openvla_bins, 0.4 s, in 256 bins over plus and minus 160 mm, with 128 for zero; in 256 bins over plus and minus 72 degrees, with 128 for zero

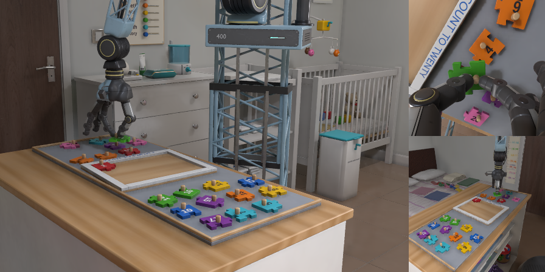R -296 -18 1695, -1 97 23, -94 -9 32, 6, tips 0 -17 175, 30 96 176, 0 13 178, -30 96 176. Base. Camera 480, 1 -97 -24

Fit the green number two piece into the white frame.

140 145 68 128 172 139 0 128 128 128 128 127 128 128 128 128 128 128 128 128 128 128
